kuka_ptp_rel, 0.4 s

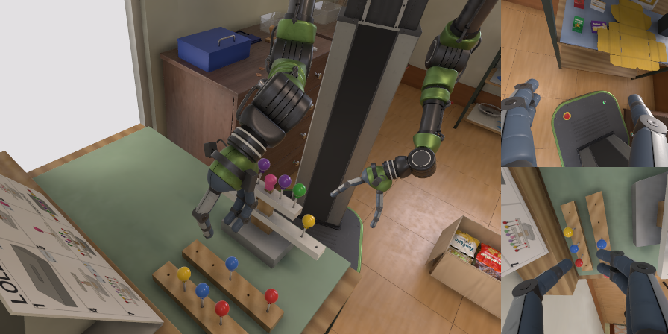R joints -7 22 86 -31 -65 -137, 695 -206 986, 22 -6 -97, -82 53 -21, 36, tips 0 -27 145, 12 26 147, -12 26 147. L joints 0 -30 85 65 -67 23, 255 83 705, 44 -33 -83, -38 -91 16, 126, tips 0 75 145, 12 -74 147, -12 -74 147. Torso joints 710. Base. Camera 1063 -89 1455, -74 -16 -65, -29 95 10

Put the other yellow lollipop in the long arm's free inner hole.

R: PTP_REL {A1 3.22, A2 3.49, A3 -15.72, A4 -6.63, A5 14.02, A6 4.39}
R: GRIP(35.6)
L: PTP_REL {A1 0.04, A2 -0.04, A3 0.03, A4 0.00, A5 -0.02, A6 -0.05}
